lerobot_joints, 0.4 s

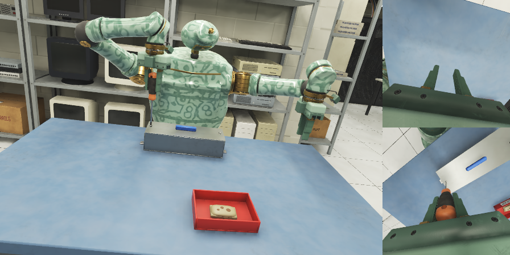R joints 142 38 -93 110 -97 121 -129, 424 -144 230, 1 1 -100, 32 95 1, 32. L joints 117 64 -82 92 151 -140 -7, 520 399 150, -1 0 -100, 100 -1 -1, 36. Torso joints 204. Base. Camera 1376 -26 463, -93 4 -36, 0 99 12
{"right_j1.pos": 141.8, "right_j2.pos": 38.0, "right_j3.pos": -92.9, "right_j4.pos": 110.3, "right_j5.pos": -97.3, "right_j6.pos": 121.1, "right_j7.pos": -128.6, "right_grip.pos": 29, "left_j1.pos": 117.4, "left_j2.pos": 63.6, "left_j3.pos": -82.3, "left_j4.pos": 91.6, "left_j5.pos": 151.1, "left_j6.pos": -140.4, "left_j7.pos": -6.7, "left_grip.pos": 32, "t1.pos": 204.4, "forward.pos": 0.0, "left.pos": 0.0, "turn_left.pos": 0.0}

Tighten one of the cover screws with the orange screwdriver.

{"right_j1.pos": 139.8, "right_j2.pos": 38.7, "right_j3.pos": -90.4, "right_j4.pos": 111.2, "right_j5.pos": -99.4, "right_j6.pos": 122.9, "right_j7.pos": -77.9, "right_grip.pos": 0, "left_j1.pos": 117.4, "left_j2.pos": 63.5, "left_j3.pos": -82.3, "left_j4.pos": 91.6, "left_j5.pos": 151.1, "left_j6.pos": -140.4, "left_j7.pos": -6.7, "left_grip.pos": 32, "t1.pos": 204.3, "forward.pos": -0.1, "left.pos": 0.0, "turn_left.pos": 0.0}
